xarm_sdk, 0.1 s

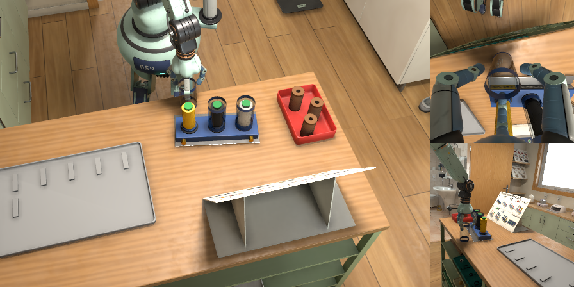R 287 176 96, 0 -1 -100, 37 93 0, 70, tips 0 -43 147, 38 22 147, -37 22 147. Base. Camera 1308 360 1276, -56 -5 -83, -10 99 1
arm.set_servo_cartesian([287.3, 176.1, 96.2, -179.8, 0.3, 158.6])
arm.set_gripper_position(421)
arm.move_thumb(0.0, -43.2, 146.7)
arm.move_index(37.5, 21.7, 146.7)
arm.move_middle(-37.1, 21.7, 147.0)
base.move(0.0, 0.0, 0.0)

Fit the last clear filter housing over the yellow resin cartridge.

arm.set_servo_cartesian([287.1, 176.5, 96.4, -179.8, 0.4, 158.5])
arm.set_gripper_position(409)
arm.move_thumb(0.0, -40.1, 146.7)
arm.move_index(34.9, 20.1, 146.7)
arm.move_middle(-34.5, 20.1, 147.0)
base.move(-0.1, 0.2, 0.0)
